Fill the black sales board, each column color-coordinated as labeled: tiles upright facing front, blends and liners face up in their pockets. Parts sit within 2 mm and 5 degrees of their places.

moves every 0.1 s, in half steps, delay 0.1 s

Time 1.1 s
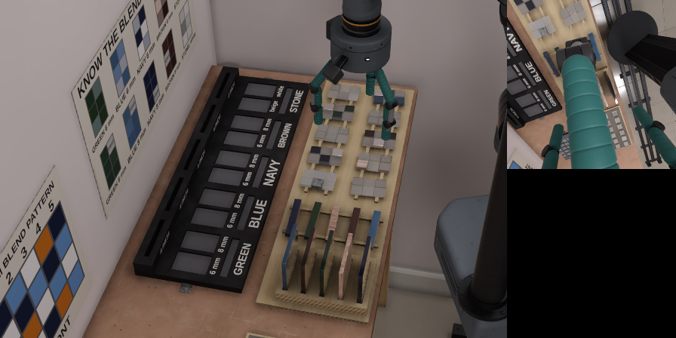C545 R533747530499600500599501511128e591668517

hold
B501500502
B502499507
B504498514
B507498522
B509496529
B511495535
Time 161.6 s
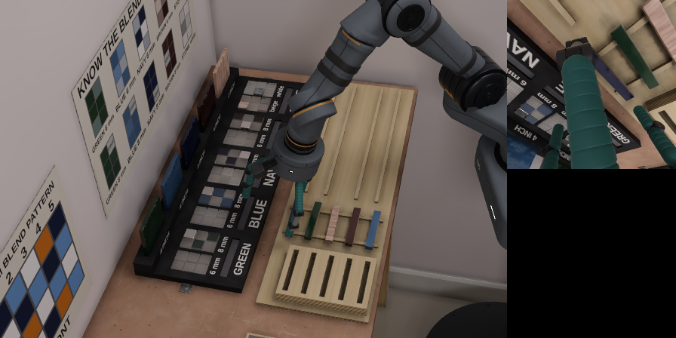C545 R495816541475597507593526476128e551702551

R500510500
hold
R500500500500498500500
hold
R500500500500500500486
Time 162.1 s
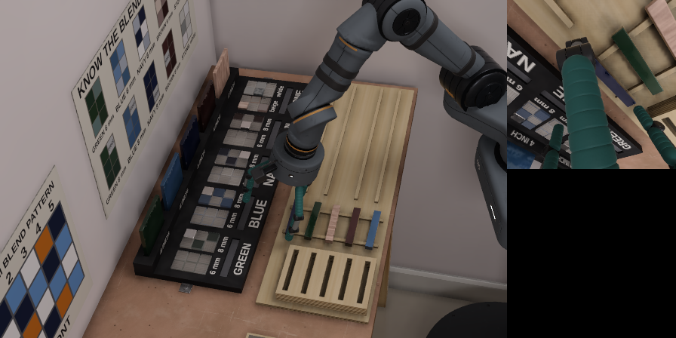C545 R495819541475597506594526476128e550704551

hold
hold
hold
hold
hold
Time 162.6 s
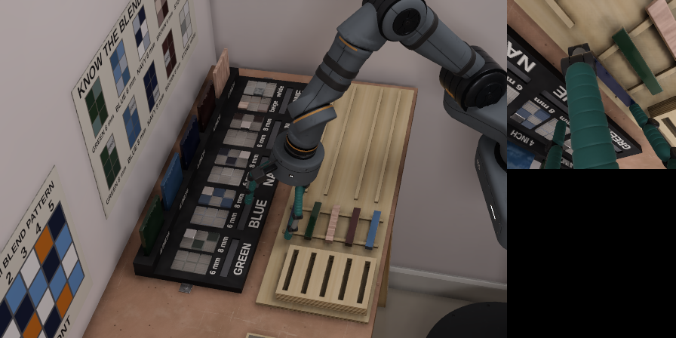C545 R495819541475597506594526476117e550704551

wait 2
R500488500
R500476502
R494464515
R485460532
R475472557
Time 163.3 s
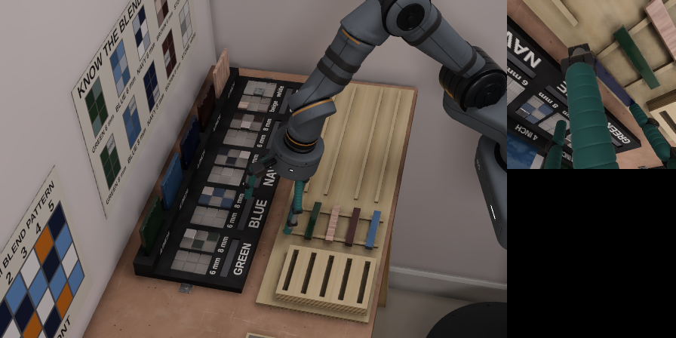C545 R494814542475597506594526476117e552701552

R465490578
R462500585500502500500
R460502585
R462504583500502500500
R465506581
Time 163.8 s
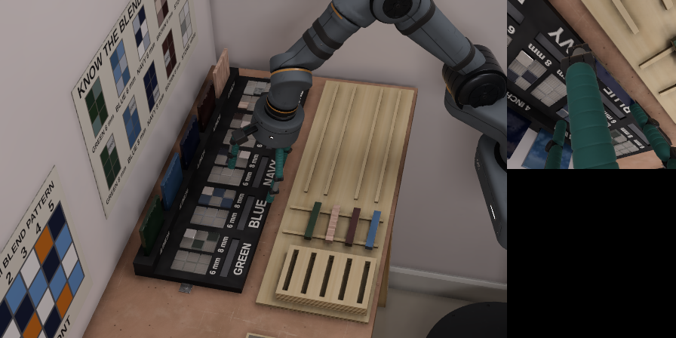C545 R485810562475597506594526476117e549703563

R469512568e484526538
R476518551
R488522526
R494520509
R500510502
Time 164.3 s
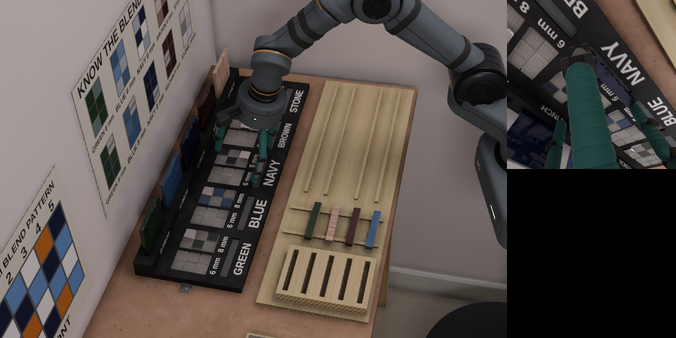C545 R478815578476597506594525475117e544709572

hold
R500500500
hold
hold
hold
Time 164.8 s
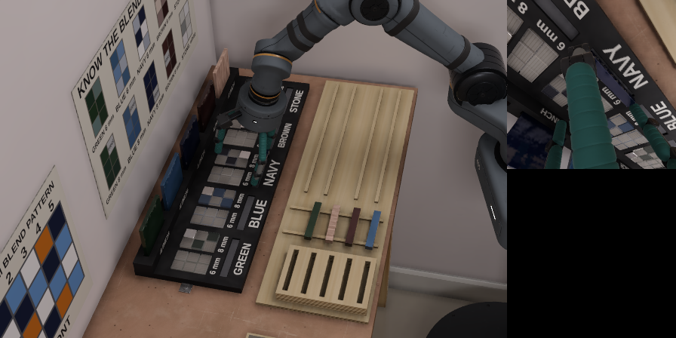C545 R478816579475597507593526475117e544710572

hold
R500502500
R498506498500500502500
R498510498
R498508500
R500508500
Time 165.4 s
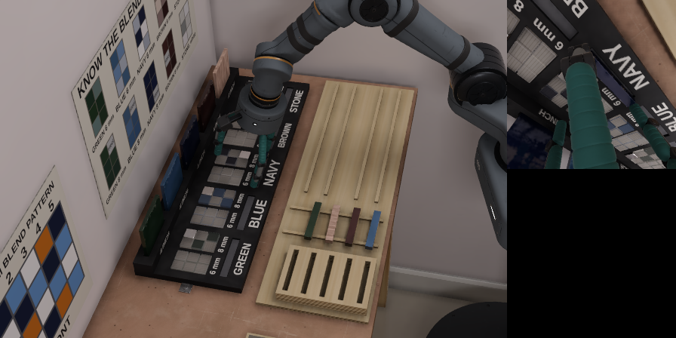C545 R478818578474596507593527475117e543710572

R500508500
R500508500
R500506500
R500504500
hold
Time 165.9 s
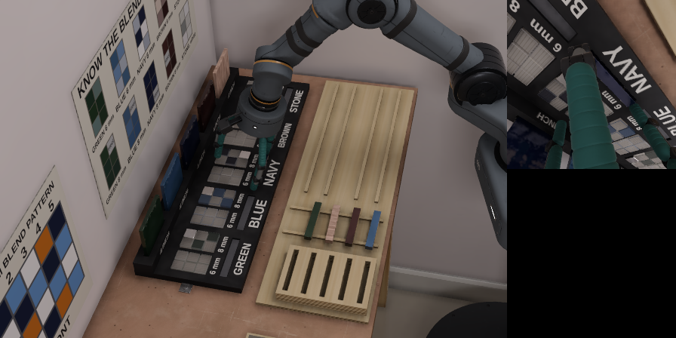C545 R477819578474596507593527475117e542711572

hold
R500502500500500500506
hold
R500500500
hold
hold
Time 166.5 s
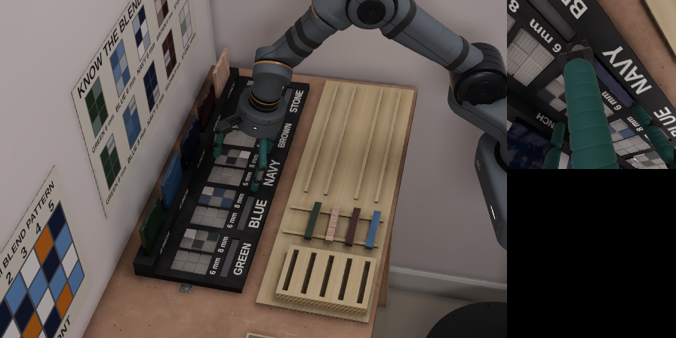C545 R477820578474596507593527475123e542712572

hold
R500488500
R503472496
R510458485
R521454469500500500505
R537466443
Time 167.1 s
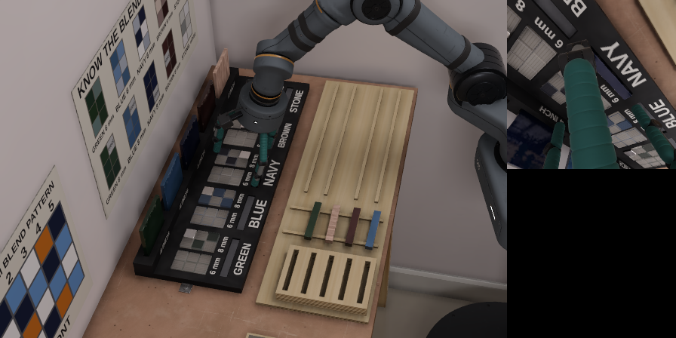C545 R479814577474596507593527475123e545708571

R553484421500502498500
R560494414
R561498412500502498500
R559498412
R558498416
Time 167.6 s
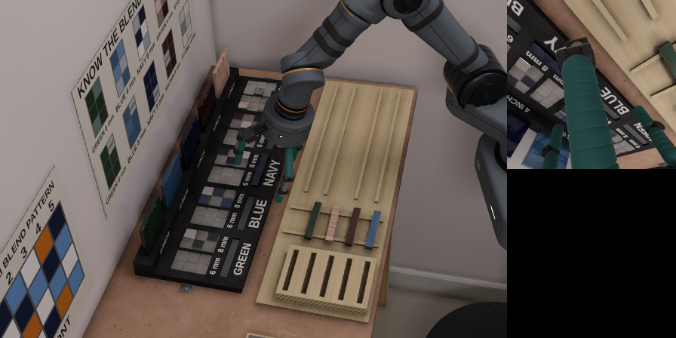C545 R492809557474596507593527474128e555699560

R550502429
R539508445500502498500
R524516465e503510482
R511520483498500498500e495512493
R505512495
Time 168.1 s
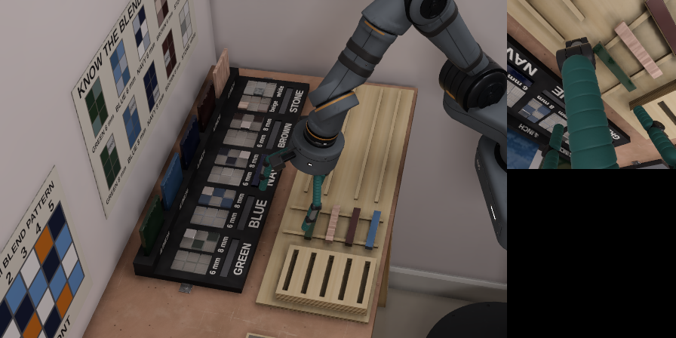C545 R504810539474596508592527473128e560697551

R502504498
hold
R500500500
R500502500
R500512500
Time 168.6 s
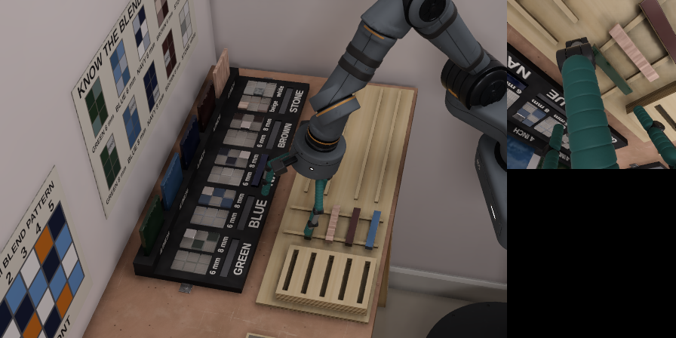C545 R505812539475597507593526473128e560698551

R502522498500502500500
R502526498
R502524498
R502518500
R500510500
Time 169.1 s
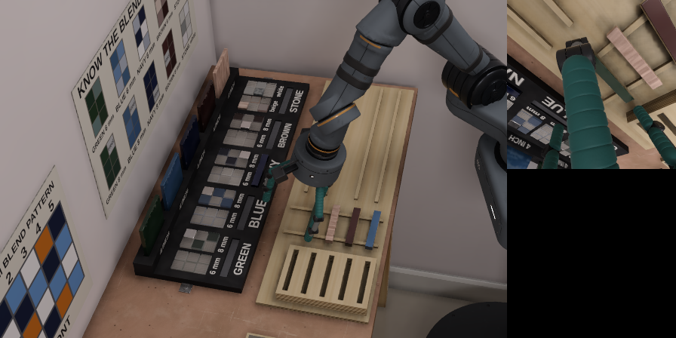C545 R505817538475597507592526472128e557701550

hold
hold
R500500500500500500486
hold
hold
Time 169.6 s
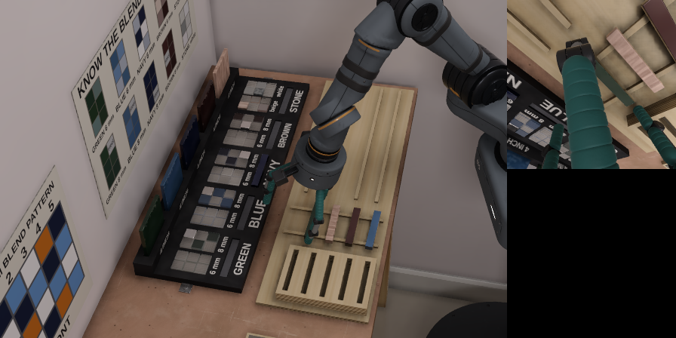C545 R505819538475597507592526472125e556701549

hold
hold
hold
hold
R500500500500500500507
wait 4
R500488500
R496474499
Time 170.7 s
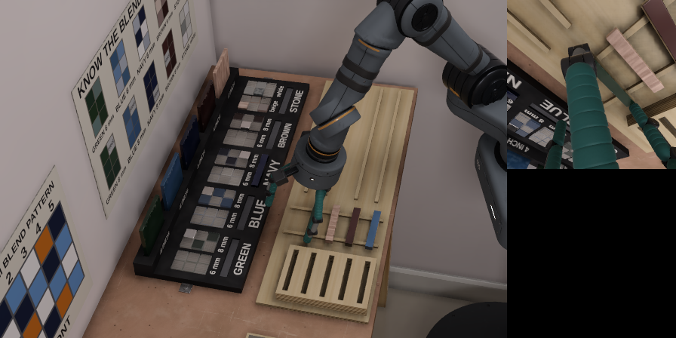C545 R505818538475597507592526472117e556701549

R479462491
R458460481
R432476467
R412494458
R402502454502498502500
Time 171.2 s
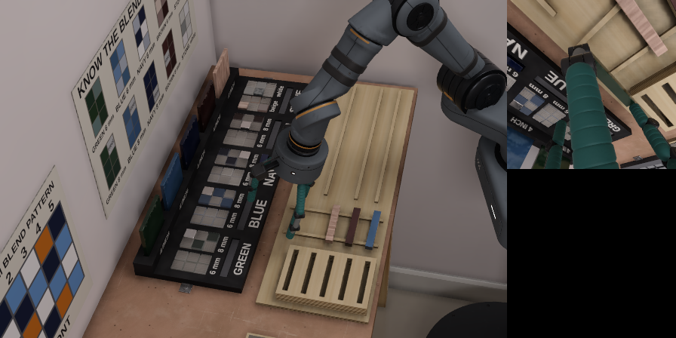C545 R494810533476597507593525472117e554700548

R400502454
R404502454499498504500
R406504457
R421512463500498502500
R440518472
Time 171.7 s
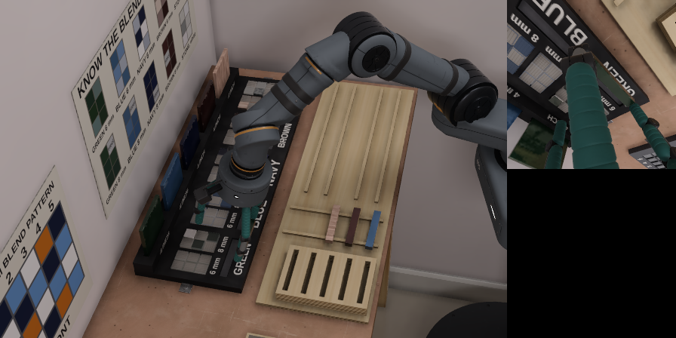C545 R468811520477597507593524473117e536712536

R464522484
R485520496
R496512499
hold
R500500500
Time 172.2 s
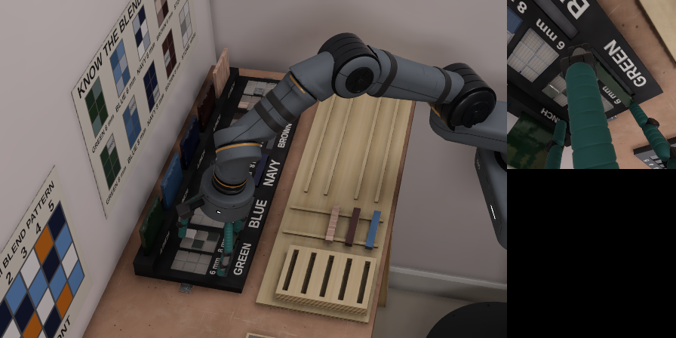C545 R462816517475597507593525474117e529719532

hold
hold
R502504500500500502500
R502508498499500504500
R502508498
R500506498
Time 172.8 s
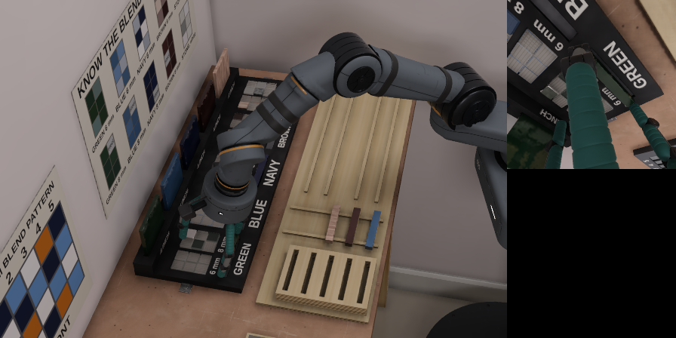C545 R462817517474596506593527474117e529719532

R500508500
R500510500
R500508500
R500504500
hold
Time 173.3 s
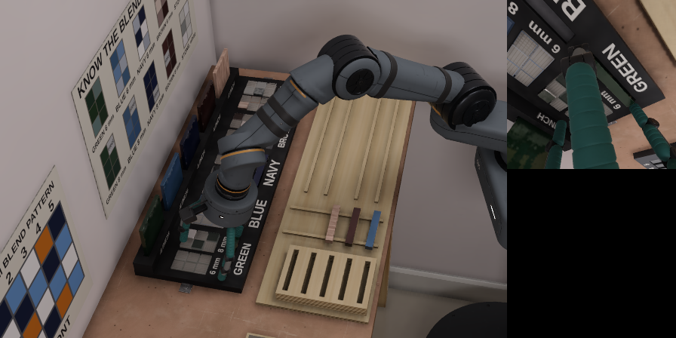C545 R462819517474596506593527474117e529720532

hold
R500502500500500500510
R500502500500500500506
hold
hold
hold
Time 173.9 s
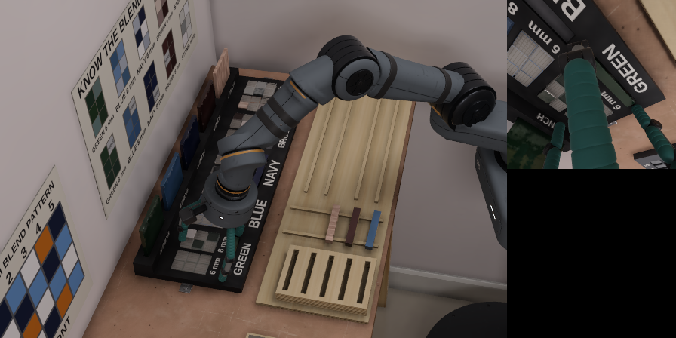C545 R462819517474596506593527474123e529720532

hold
R500488500
R504474503
R515458506
R535454512500500500505
R561466522
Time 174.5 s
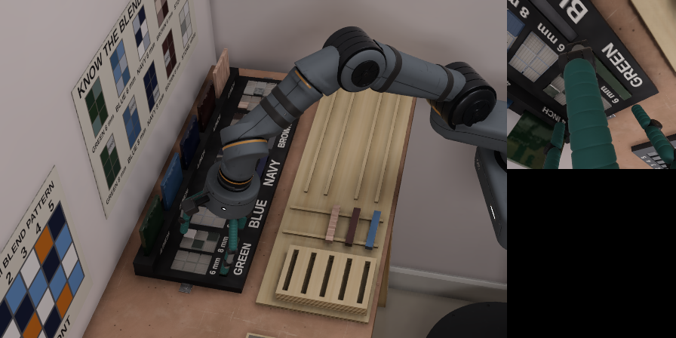C545 R464813518473596506593527474123e531716533

R584484530500498498500
R594496533
R596498532
R598498532
R598500534501498496500e563474536
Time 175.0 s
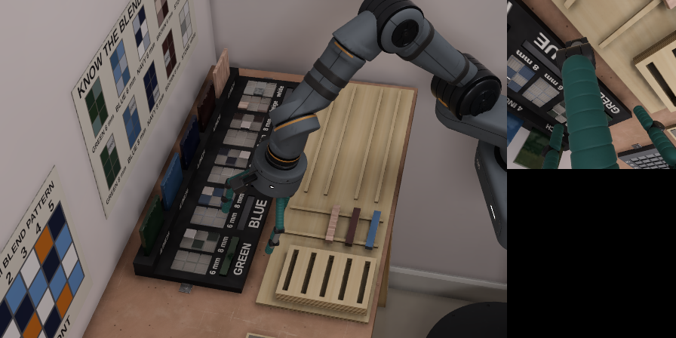C545 R488809526473596506593528475128e547703541

R596500534e561476534
R592500533
R579504527
R562510520
R539516512501498496500
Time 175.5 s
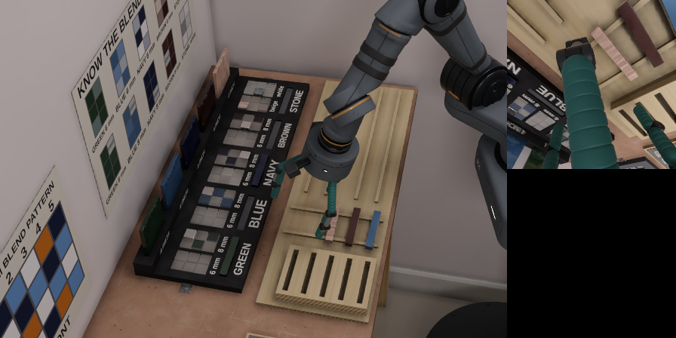C545 R512809534473596506593527476128e564696550

R519518505
R508514501
hold
hold
hold
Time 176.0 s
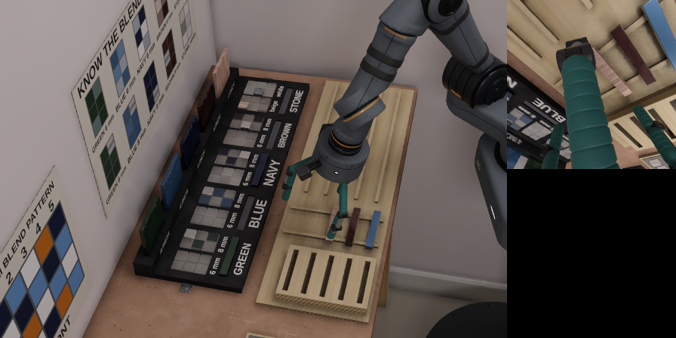C545 R516812535475597506594526477128e566696551

R498510502500502500500
R498522502
R498526500
R500524500
R500516500
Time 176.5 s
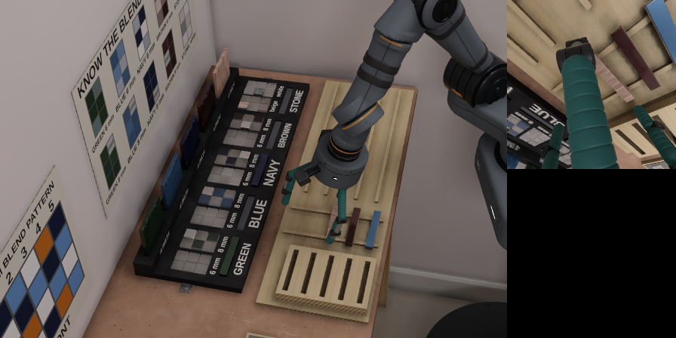C545 R515817536475597506594526476128e564698549

R502508500
R500504500
hold
hold
R500500500500500500486
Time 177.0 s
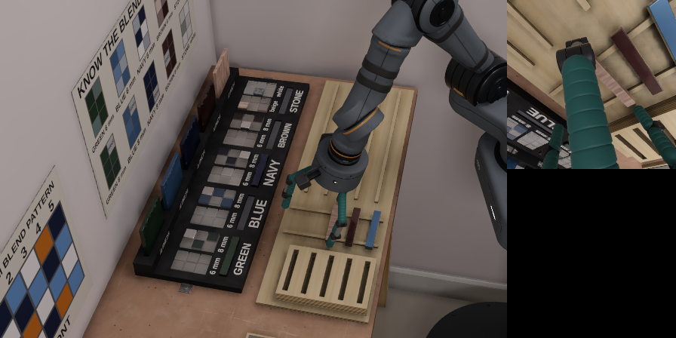C545 R515819536475597506594526476128e563699549

hold
hold
hold
hold
R500500502
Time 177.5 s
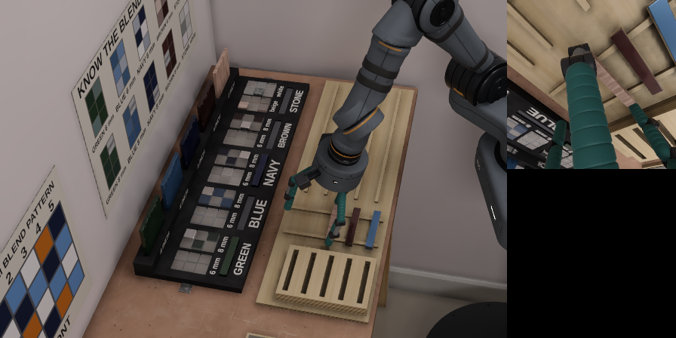C545 R515819536475597506594526476117e563699549

hold
R500500500500500500507
hold
hold
R500500500
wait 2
R500488500
R499474504
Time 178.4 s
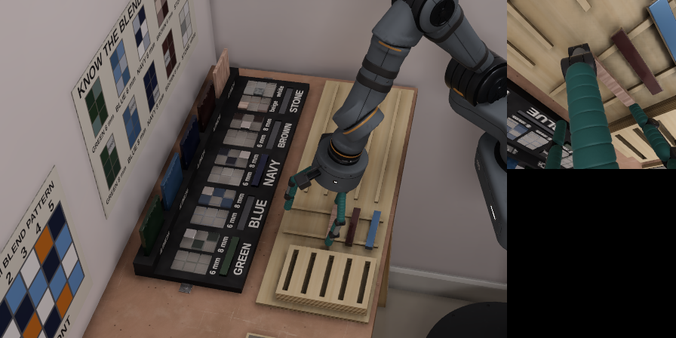C545 R515819536475597507594526476117e563699549

R497462522
R491460543
R487472571
R483490593
R480500602
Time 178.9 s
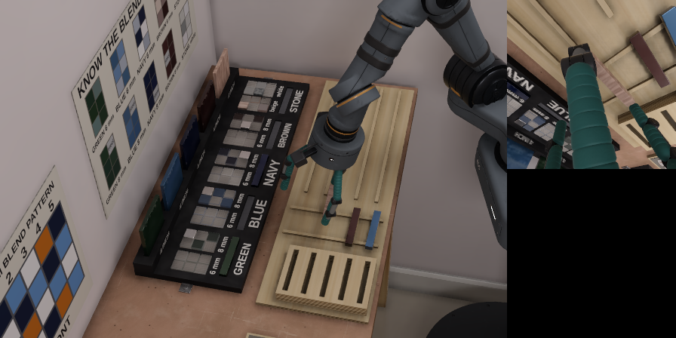C545 R514810545475597506594526476117e567694556

R479500604
R480500602
R479500604
R479500604500502500500
R482500602
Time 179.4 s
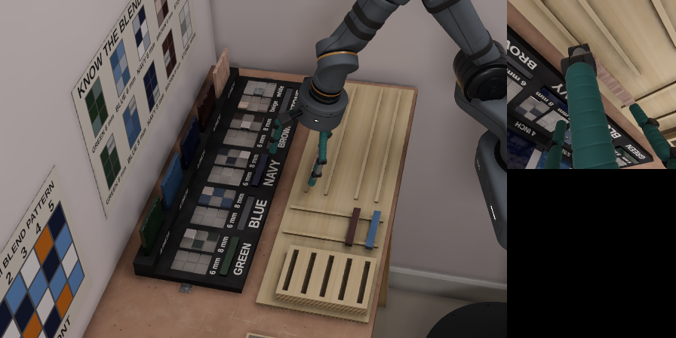C545 R509810570475597506594526476117e566696571

R480500602
R479502604
R479502604
R479502604
R480500602502502500500
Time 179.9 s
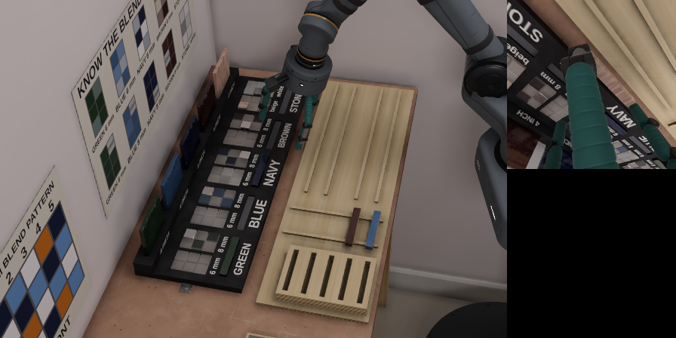C545 R502811602476597506594525475117e563701586

R480500602
R480502602
R480504598
R485510583
R488518563
